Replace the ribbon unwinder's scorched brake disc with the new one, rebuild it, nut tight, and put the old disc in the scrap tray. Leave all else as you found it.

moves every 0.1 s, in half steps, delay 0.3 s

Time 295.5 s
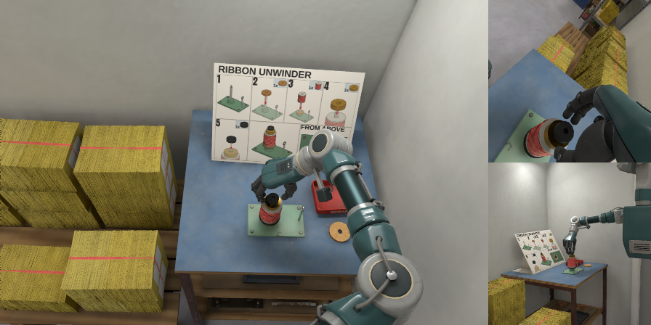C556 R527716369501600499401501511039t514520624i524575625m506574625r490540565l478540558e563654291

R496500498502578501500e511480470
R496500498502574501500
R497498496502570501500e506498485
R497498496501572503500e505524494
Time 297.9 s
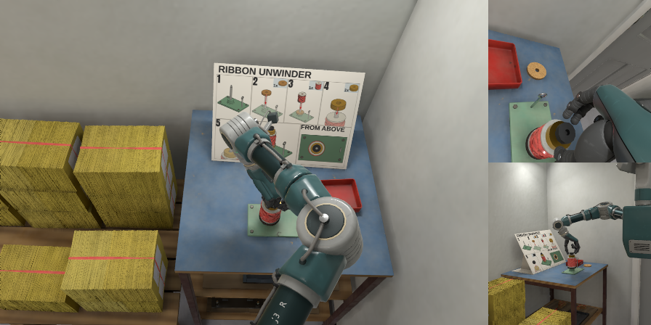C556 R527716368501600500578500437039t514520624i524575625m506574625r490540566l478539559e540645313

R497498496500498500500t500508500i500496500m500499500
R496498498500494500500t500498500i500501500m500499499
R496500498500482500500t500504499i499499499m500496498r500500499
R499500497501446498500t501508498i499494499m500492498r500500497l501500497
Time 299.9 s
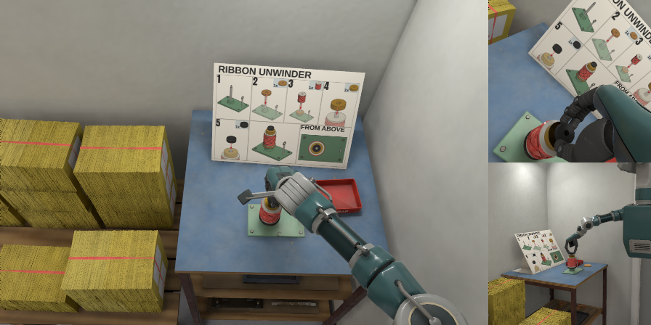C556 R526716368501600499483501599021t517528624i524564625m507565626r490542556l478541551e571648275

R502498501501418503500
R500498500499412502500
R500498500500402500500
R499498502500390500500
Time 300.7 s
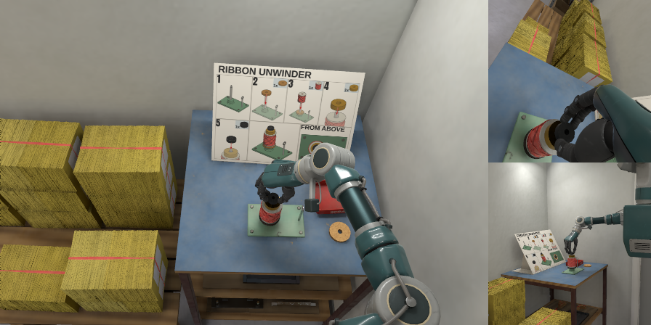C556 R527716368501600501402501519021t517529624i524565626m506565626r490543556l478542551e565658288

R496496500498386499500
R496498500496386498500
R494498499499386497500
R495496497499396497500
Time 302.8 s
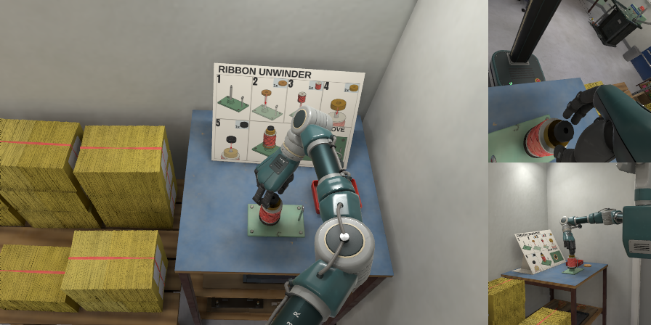C556 R527716369501600500418500443039t515521624i524575625m506575625r490541560l478541554e549655307

R498496499502614501500l500500501
R496496498501602503500l500500501e538478427
R497498496501590503500
R497500496502582501500
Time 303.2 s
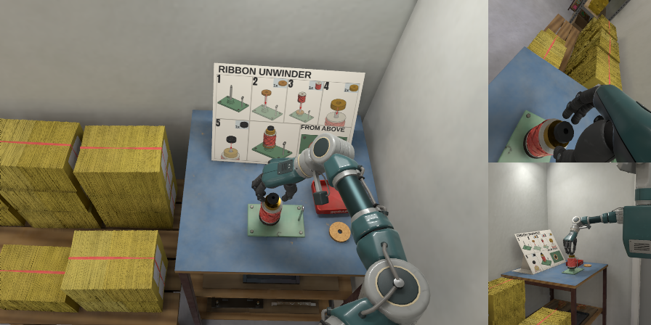C556 R527716369501600499402501521040t515520624i524574625m506575625r490540565l479539559e565653288

R497500496500576500500
R495498497500572500500
R496498498500570500500e505506491
R496500498502574501500e502520501
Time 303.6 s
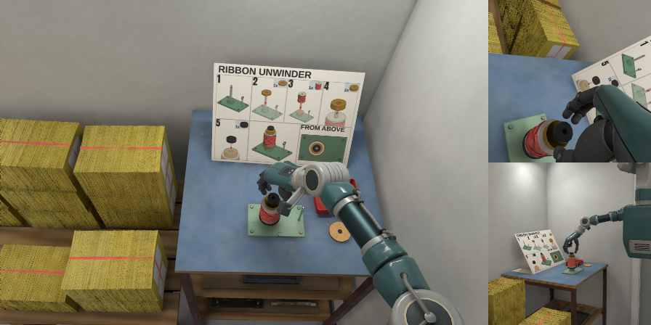C556 R527716368500600499436501577040t515520624i524574625m506575625r490540566l478539559e571649276

R499500497500580500500
R498498499502586501500
R497496501500598500500
R496498498500608500500
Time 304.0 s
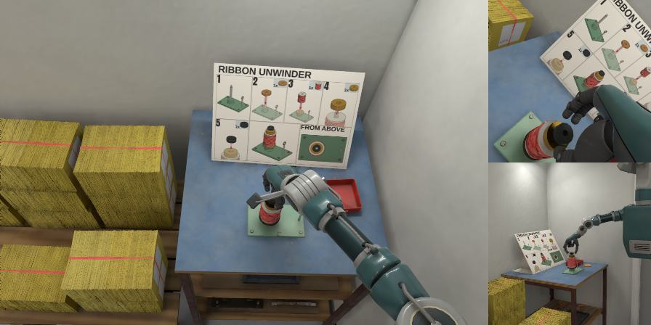C556 R527716368500600499482501598040t515520624i524574625m506575625r490540566l478539559e572649274

R496498500500616500500
R498500499498618499500
R498500499498618499500e431490590
R497500496498616499500
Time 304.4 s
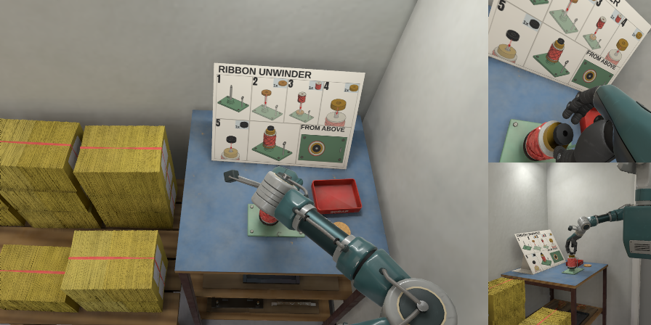C556 R527715368499600500547501588040t515520624i524574625m506575625r490540566l478539559e567648283

R496498495498616499500
R497500494497616501500e430502565
R496500495496616503500e429490558
R496496498497610501500e433482547
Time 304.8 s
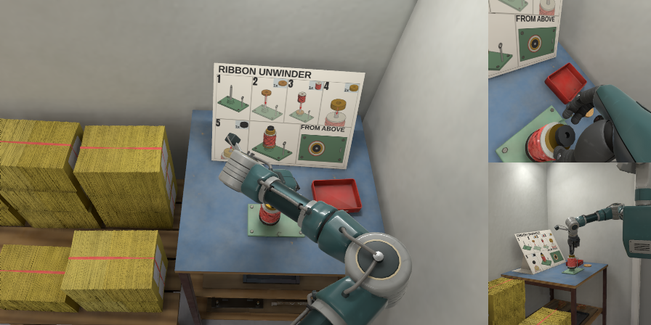C556 R527715369499600501597500525040t515520624i524574625m506575625r490540566l478539559e555647300

R496496498497572501500
hold
hold
hold
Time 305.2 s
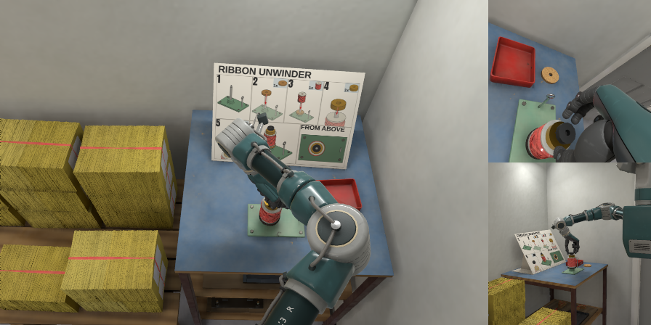C556 R527716368500600500585500448040t515520624i524574625m506575625r490540566l478539559e542645311

R497500496500500500500t500502500i500498500m501498500
Rt500508500i500492500m501492500
Rt500511500i500488500m500489500
Rt500510500i500489500m500489500
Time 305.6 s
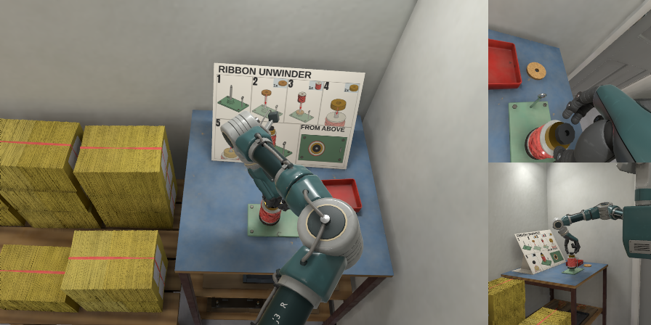C556 R527715368500600500578500437040t515520624i524574625m506575625r490540566l478539559e540645313

R499498497500494500500t500502500i499500500m500500499
R499498497501482498500t501507498i499500499m500500498r500500498l501500498
R499500497501446498500t501513496i499498498m499497498r500500497e517482484
R499498497501410498500t501512496i499496498r500500497l501500497
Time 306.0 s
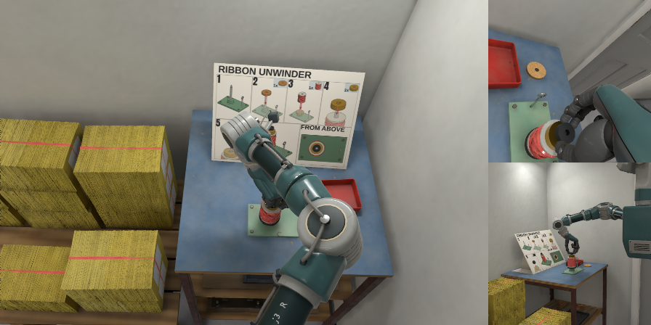C556 R527716368500600500578500437023t515527625i524565626m506566626r490540566l478539559e540645313

R500496496501390498500t500512497i499493499m500493499r500500497
R502498496501386498500r500500497l501500498e561484444
R501498498501384498500t499513497r500500497l500500498
R501498498501384498500t499514496i500496498m500496498r500500497l500500498e567496427
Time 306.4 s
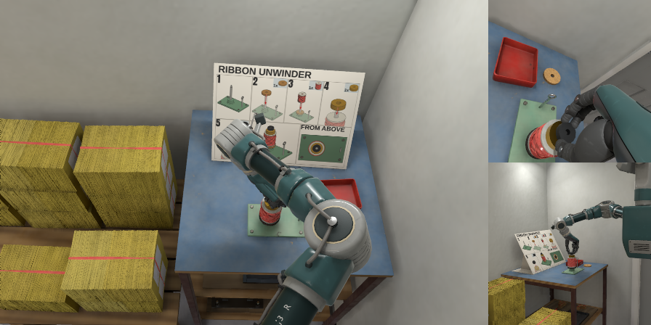C556 R526716369500600500595500468022t516529624i523566625m506566624r490540563l479539557e544642309

R501498498500384500500r500501497l500500498e574522417
R501498498501386498500
R503498499501388498500t498514496r500501498l500501498
R503496499503390499500
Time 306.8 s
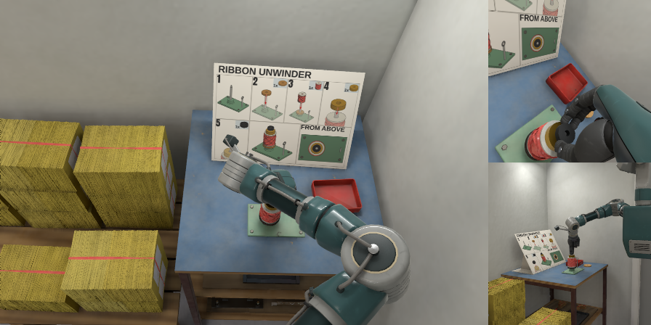C556 R526716368500600500588500547022t516527624i523564625m506564625r490540560l479539554e556640297

R504496500503402499500
R504498500503414499500i499495499r500501499l500501499e523514456
R502498501502422501500
R504498502502424501500
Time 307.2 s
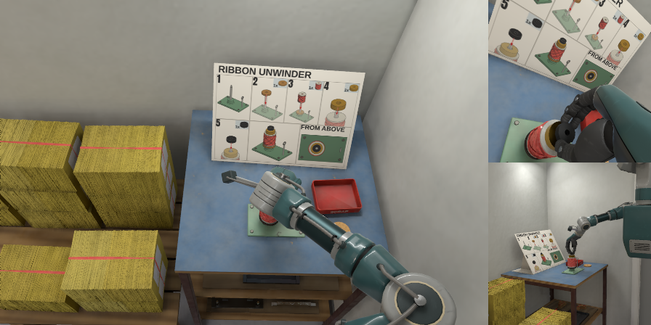C556 R526716368500600498528501596022t516528624i524565624m506565624r490541557l478540552e568646280

R504498502502428501500r499502499l500501500
R504496502502428501500e501530503
R501496503500424500500e497544514
R501496503502416501500
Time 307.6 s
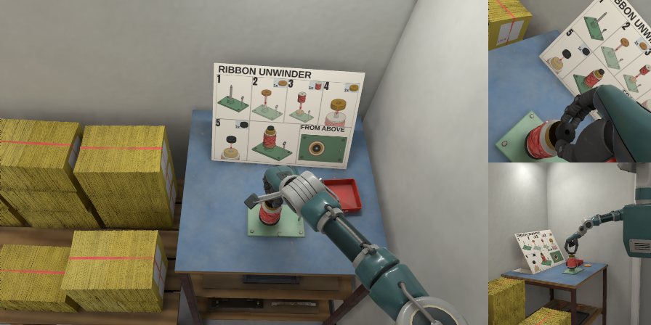C556 R526716368500600499471501596022t516528624i524565625m506566624r490542556l478541551e572648274

R501498503502410501500t497513497
R499496502502400501500
R499498502500390500500
R499498502500386500500
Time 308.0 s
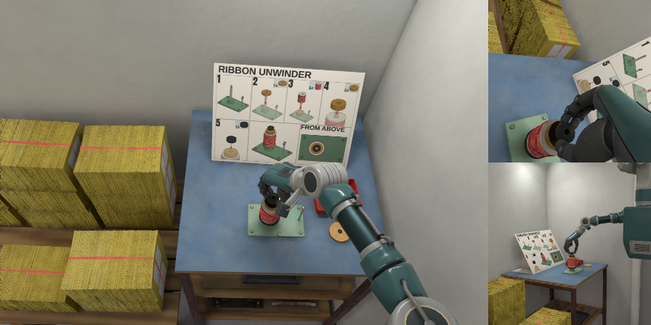C556 R527716368501600499426501567022t516528624i524565625m506566624r490543556l478542551e571655277

R497498501500384500500
R496498500500384500500e416504596
R496498500500384500500
R496498500499384497500
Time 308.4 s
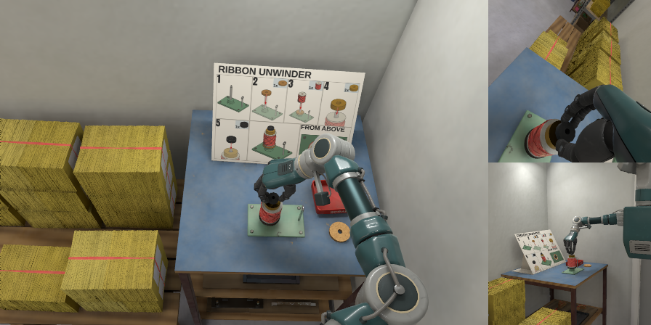C556 R527716368500600500400500499022t515529624i524566625m506567625r490543556l478542551e562658292

R495498497499384497500
R495498497499384497500
R495498497499396497500
R495496497499434497500e467460517
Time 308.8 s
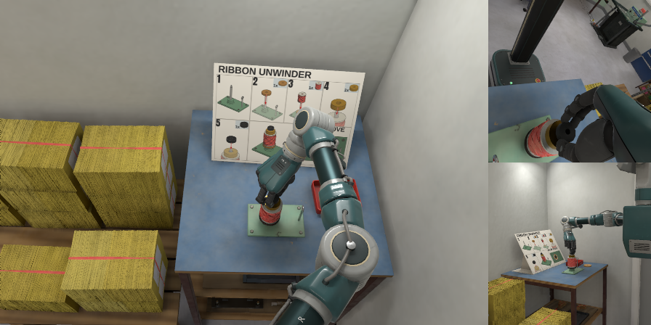C556 R527716368500600501432500427022t515529624i524566625m506567625r490543556l478542551e546659309

hold
hold
hold
Rt500509497i500496499m500495499
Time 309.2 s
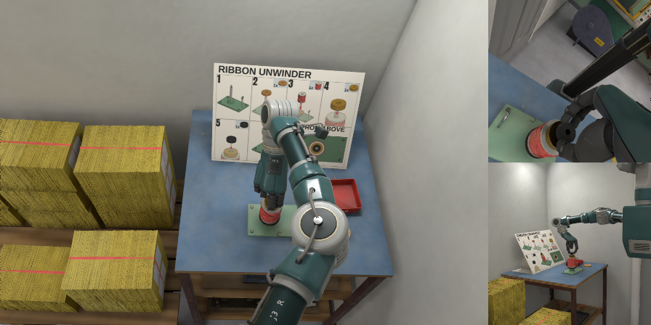C556 R527715369500600500493500400022t514529624i524565625m506567625r490543556l478542551e537653316

Rt500502500i500499500m500499500
Rt500499500i500501500m500501500
R495498497500506500500t500499500i500502500m500502500
R496498498499544502500t500499500i500502500m500502500
R497500496499588502500t499498500i500503500m500503500
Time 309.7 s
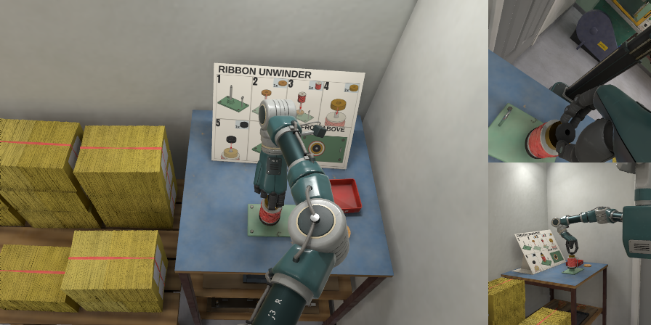C556 R527715368500600500495500400023t514527625i524565625m506567625r490543556l478542551e537652316

R502500496500612500500t500493500i499506500m500506500r500499502l500500501e546516472
R502500496502616501500i499507500r500498504l501498503
R499496497502616501500i500504500m500503500r501497505l501498506e576498440
R497496496501616503500r500499506l500499503
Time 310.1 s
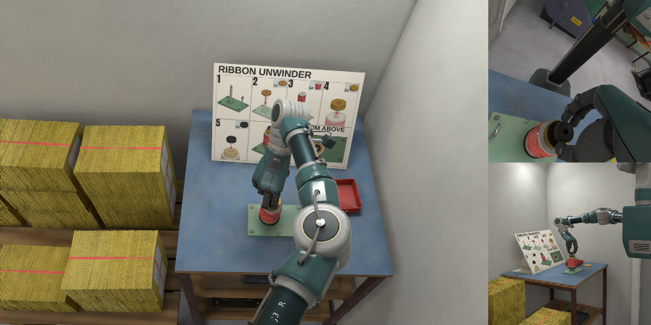C556 R526715368500600500456500410029t514525625i524569625m506570625r490543556l478542551e539654314

R496496498501616503500r500500504l500500502
R499498497501616503500r500501503l500500502e576494404
R499496497502616501500r500500502
R497496496502614501500r500500502
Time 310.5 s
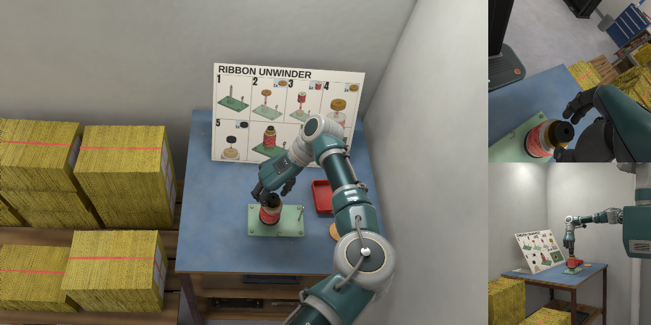C556 R527715368501600499404500471039t514520625i524574625m506574625r490541562l478540556e554654302

R496498498504602502500l501500501e539478425
R496498498504590502500r500499501
R496498498502580501500
R497500496500576500500l500499501
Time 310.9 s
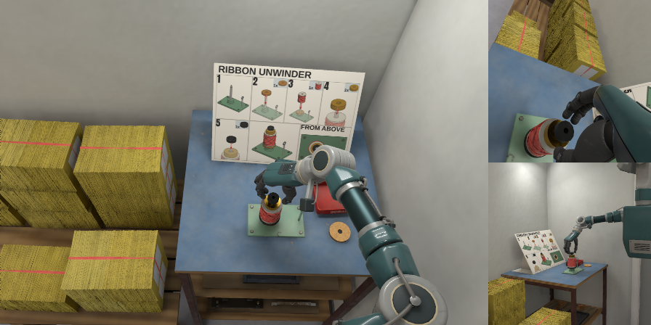C556 R527715368500600499413501549040t514519625i524574625m506574625r490541565l478540558e567652284

R497500496500572500500e506492483
R496498498500570500500e505506491
R496498498502574501500e502518501
R498498499502580501500
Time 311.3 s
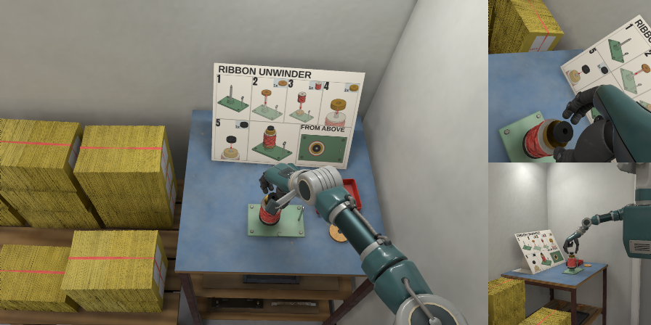C556 R527716368500600499452501588040t514519625i524574625m506574625r490540566l479539559e571648275

R498496499502586501500
R496498500500598500500
R496500500500608500500
R497498501500614500500
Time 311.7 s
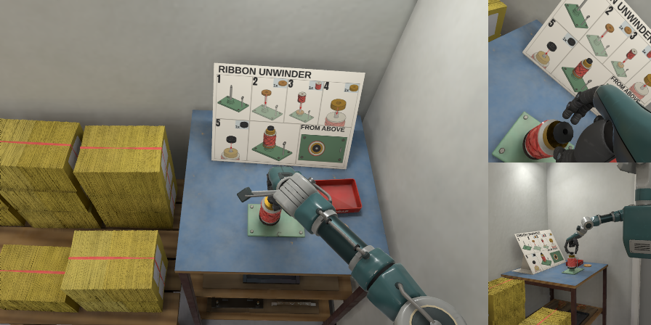C556 R527715368499600500504500600040t514519625i524574625m506574625r490540566l478539559e571649275

R498498499500616500500e442490587
R497500496498618499500
R496500495497618501500e431496581
R496500495497618501500
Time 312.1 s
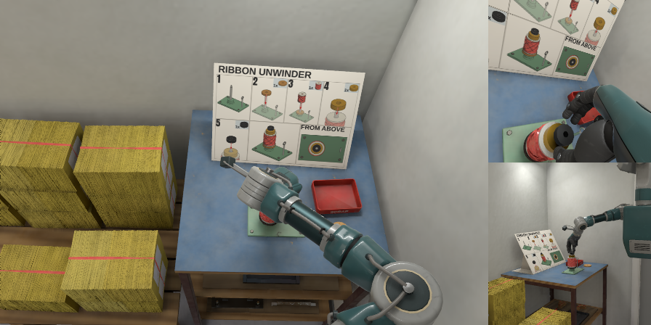C556 R527715369499600501571500570040t514519625i524574625m506574625r490540566l478539559e565648287

R497498496497616501500e430500565
R496500495497616501500e429492558
R496496498497608501500e433480547
R496496498497570501500
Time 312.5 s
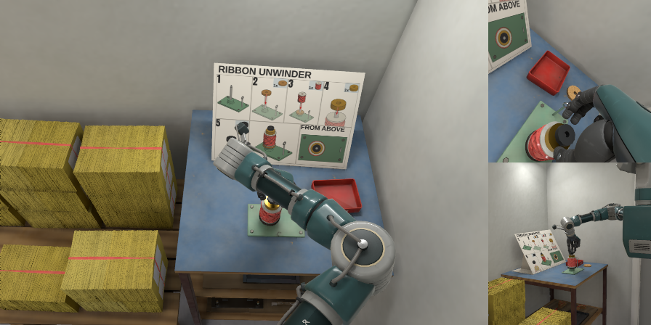C556 R527715368500600501600500495040t514519625i524574625m506574625r490540566l478539559e552647303

R497498496500528500500
R498498495
R499498497500500500500
hold
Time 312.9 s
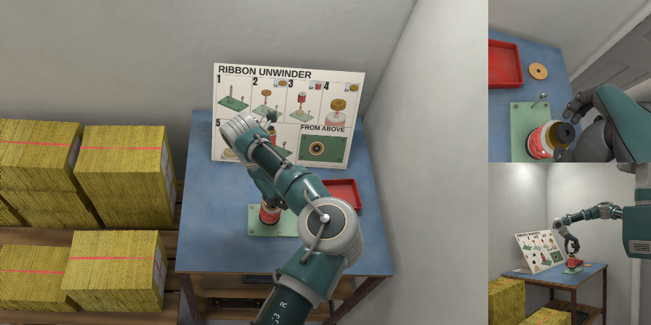C556 R527715369500600500578500438040t514519625i524574625m506574625r490540566l478539559e540645312

hold
R496500498t501503500i500498500m500498500
R496500498t501509500i500492500m500492500
Rt500512500i500489500m500489500
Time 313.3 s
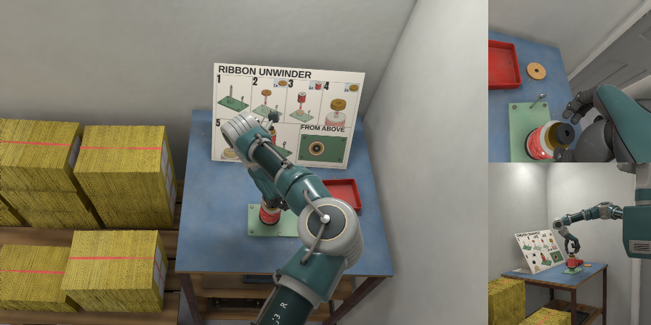C556 R527715368500600500578500437040t514519625i524574625m506574625r490540566l478539559e540645313

Rt500505500i500495500m500495500
R496498498500494500500t500504499i499500500r500500499
R498498499500482500500t501509497i499498499m500498498r500500497l501501498
R499498497500450500500t501513496i499495498m500495497
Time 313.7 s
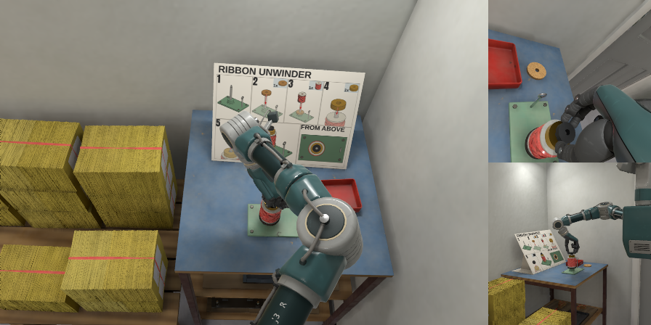C556 R527715369500600500578500438024t515527625i524566625m506567625r490540566l478539559e540645313

R499498497501416498500r500500497l501501497e533476470
R501496498503396499500t501513496i499493498m500493498r500500497
R501496498501392498500t501513497r500500497l500500498
R501496498501392498500r500500497l500500498e560488441
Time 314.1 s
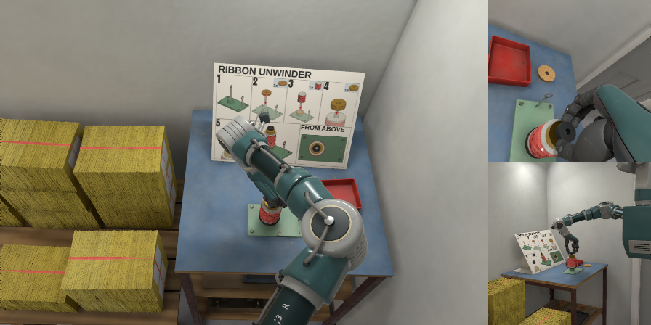C556 R526716369500600499591500458023t516529624i523567625m506567624r490540563l479540557e541644311

R500496500501392498500i500495499l500500498
R500496500501392498500t500515496m500496499r500501497l500501498
R500496500503392499500e569530419
R502496501503392499500l500501498
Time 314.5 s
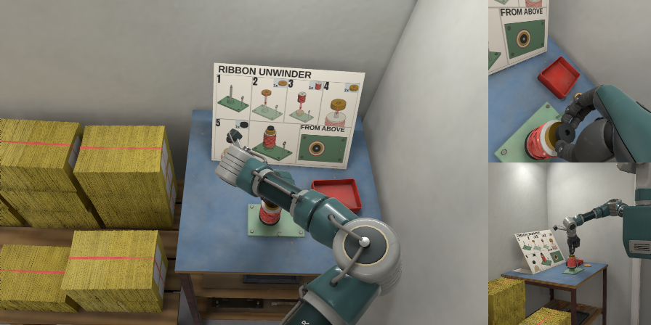C556 R526716368500600499594500533022t516528624i523565625m506565624r490540560l479540554e552640301

R502496501502392501500
R502496501501402498500r500501499l500501498
R501496503503410499500e525512452
R501498503502418501500
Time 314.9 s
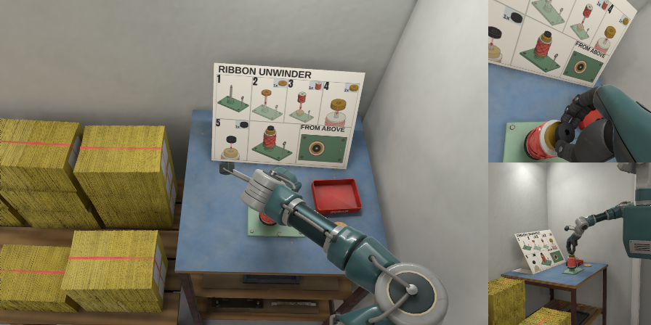C556 R526716368500600499545501589022t516528624i524565625m506565625r490541557l478541552e565644286

R502498501501424503500t499514496r499501499
R501496503502428501500
R501496503502428501500e503528504
R499496502502426501500
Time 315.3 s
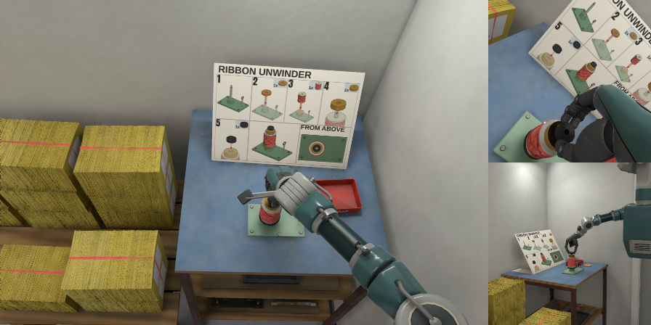C556 R526716368501600499484501599022t516528624i524565625m507565625r490542556l478542551e571647275

R499496502501426503500
R499496502499420502500
R499496502500408500500
R496496503500398500500
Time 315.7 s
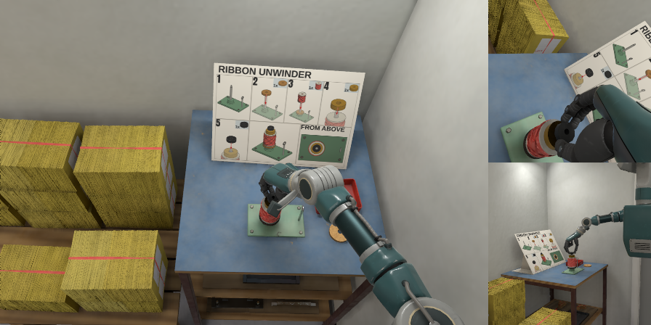C556 R527715368501600500437501577022t516528624i524566625m507565625r490542556l478542551e572651275

R496498500499394502500e448514588
R496498500499392502500
R496496500500392500500
R496496500498392499500t498512497i499494499m499494498r500501500e417502592
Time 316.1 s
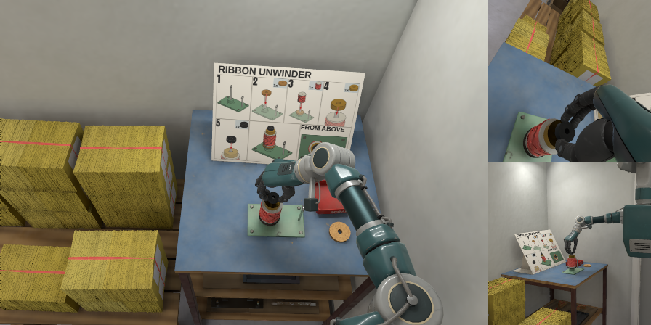C556 R527715368501600500403501522022t516529624i524566625m507566625r490542556l478542551e567655285

R494498499498390499500
R494496499498410499500
R495498497497452501500
R495498497498484499500
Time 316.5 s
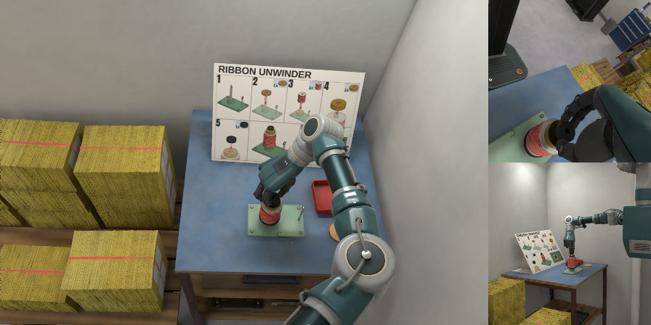C556 R527715368500600501414501449022t515530624i524567625m506567625r490543556l478542551e554656302

hold
hold
R495492497
R495488497
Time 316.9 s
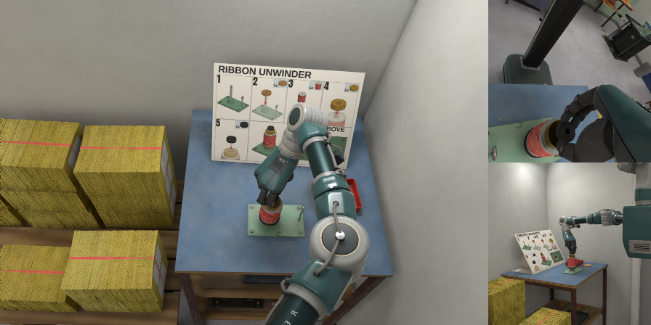C556 R527715369500600500435500424022t514529624i524566625m506566625r490543556l478542551e545656310

Rt501512497i499493498m500493497
hold
hold
R496482498500508500500
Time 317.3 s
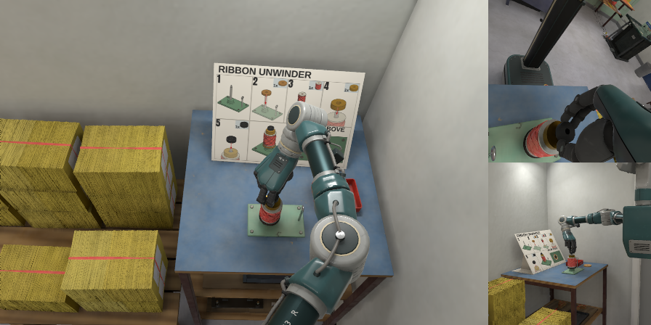C556 R527714369500600500435500424022t514529624i524566625m506566625r490543556l478542551e545656310

R496468500500518500500
R493468501500526500500
R489482503499534502500e510492489
R485492508499540502500m500496498
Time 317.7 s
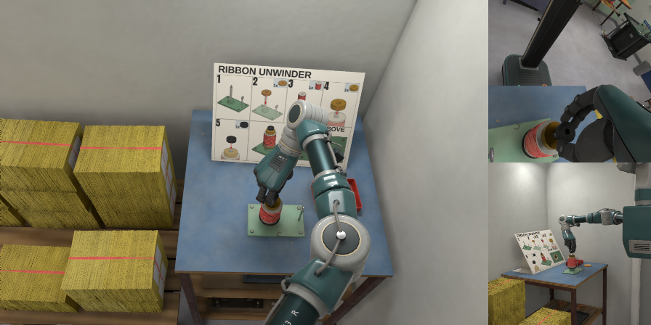C556 R526712369500600500432500427021t514529624i524566625m506565624r490543556l478542551e545655310

R482498513500548500500
R471510521500564500500
R463522528502580501500e531508475
R456534533502588501500e533506467
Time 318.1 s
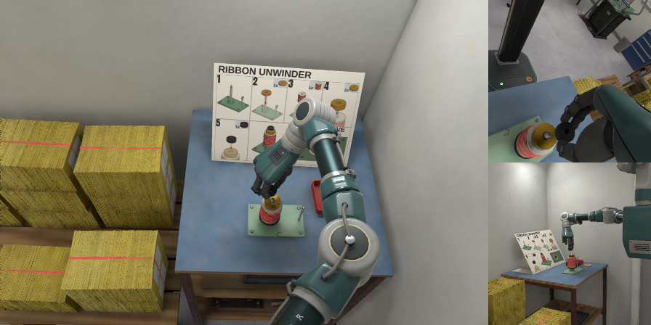C556 R524709371500600499416500446021t514529624i524566625m506565624r490543556l478542551e548653308

R454542537502592501500
R451550538502592501500t503512496m500495499
R451556538502592501500e515506485
R453560534502590501500e504496497
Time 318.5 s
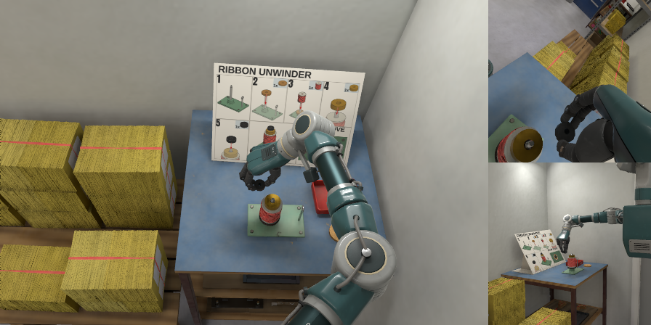C556 R517714377500600499400500499021t514529624i524566625m506565624r490543556l478542551e554654303

R458562534502586501500e492484507
R464556526502574501500e478474520
R471548521503560499500e471470526
R477542515503550499500e461464532
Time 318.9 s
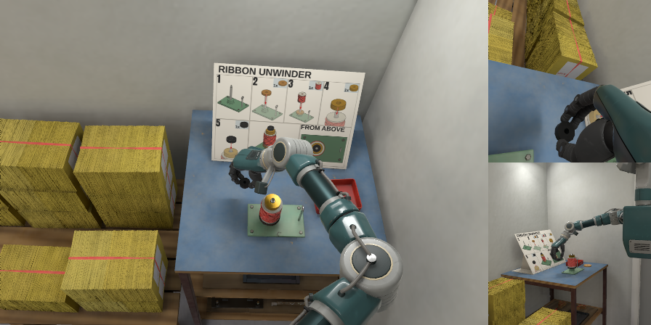C556 R508726385500600499419501559021t515529624i524566625m506565625r490543556l478542551e556655300

R479540514503548499500e448458540
R484544510503546499500e449472539
R487544507502540501500e465502529
R493540501502526501500e487530516
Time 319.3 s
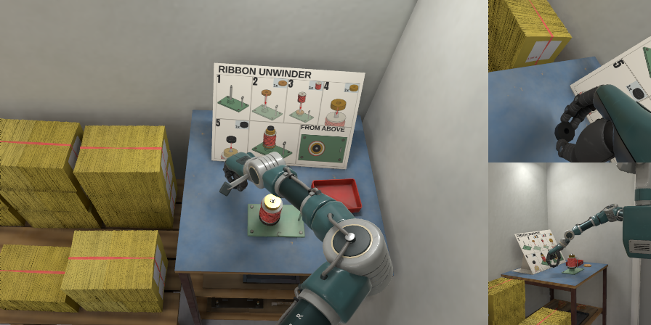C556 R503736389500600499451501587021t515529624i524566625m506565625r490543556l478542551e551649305

R498530499500512500500e499534506
R498514499
hold
hold
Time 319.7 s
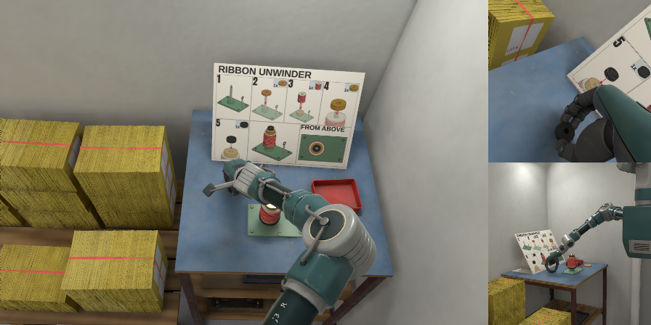C556 R501745391500600500472500596021t515529624i524566625m506565625r490543556l478542551e544647310

hold
Rt501509498m500497499
Rt500504499i499498499m500499499e506512497
Rt500499500i500501500m500501500
Rt500499500i500501500m500501500e509518496
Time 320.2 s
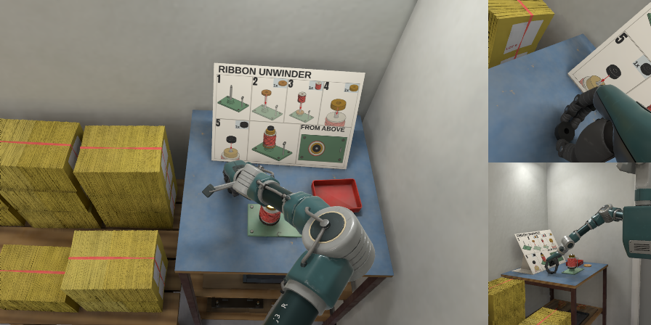C556 R501746391500600500472500596021t515529624i524566625m506565625r490543556l478542551e544649311

Rt500498500i500502500m500502500
R499498497t500498500i500502500m500502500e510518494
R499490497t500495500i500505500m500505500r500500501l500499501e511512492
R500476496500502500500t500489500i500510500m500510500r500497503l500498503e515508488
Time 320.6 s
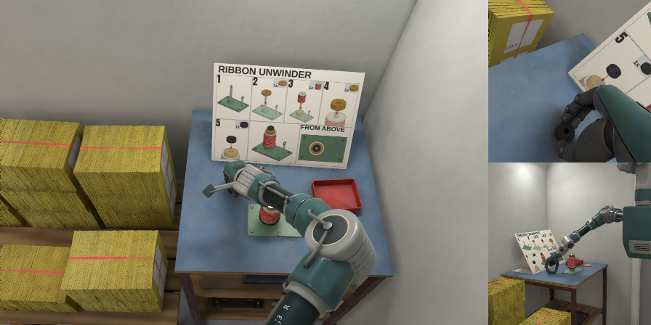C556 R501746391500600500472500596024t515527624i524567625m506566625r490543556l478542551e545651310

R501452494499514506500t500488500i500511500m500512500r500498506l501497504e524504481
R506432489498528512500r500500504l501498505
R516422481498544521500t500495500r500500503
R523422473500556527500r500500502
